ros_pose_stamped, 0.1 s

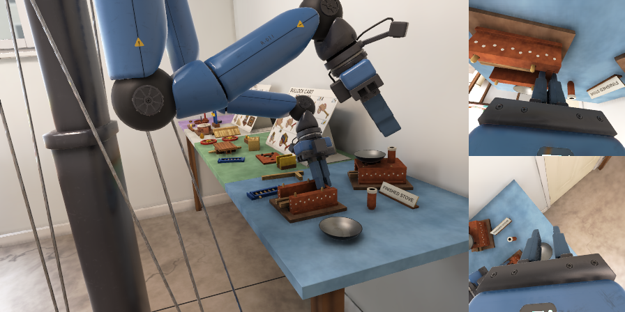R 466 -187 256, 48 -17 -86, -34 -94 0, 26. L 443 60 56, 9 -49 -87, 98 18 0, 9. Base. Camera 154 -698 376, 7 96 -27, 99 -10 -9
right_pose: {position: {x: 0.4662, y: -0.1866, z: 0.2563}, orientation: {x: 0.950, y: -0.168, z: 0.260, w: 0.044}}
right_gripper: {position: 0.0265}
left_pose: {position: {x: 0.4433, y: 0.0604, z: 0.0558}, orientation: {x: 0.620, y: 0.741, z: -0.166, w: 0.198}}
left_gripper: {position: 0.0090}
base: {forward: 0.0000, left: 0.0000, turn_left: 0.000}

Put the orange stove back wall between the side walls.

right_pose: {position: {x: 0.4659, y: -0.1866, z: 0.2564}, orientation: {x: 0.950, y: -0.168, z: 0.260, w: 0.044}}
left_pose: {position: {x: 0.4437, y: 0.0603, z: 0.0541}, orientation: {x: 0.620, y: 0.741, z: -0.165, w: 0.198}}
left_gripper: {position: 0.0240}
base: {forward: -0.0001, left: 0.0000, turn_left: 0.000}
